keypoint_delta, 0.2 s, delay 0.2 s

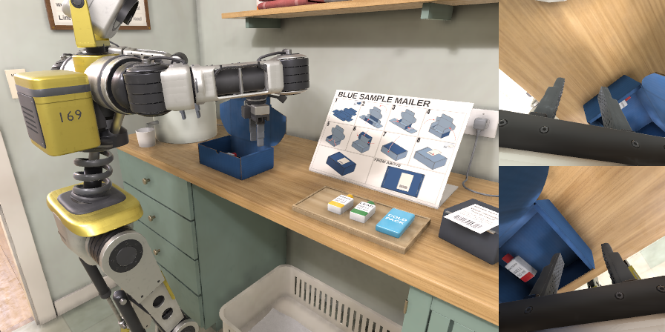R 17 312 1040, 0 100 0, 32 0 -95, 56. L -238 282 1299, 12 99 12, 99 -11 -12, 50. Base. Camera 1304, -1 36 93, 100 2 0

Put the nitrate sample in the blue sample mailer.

R568502422548501499447500500 B500500500
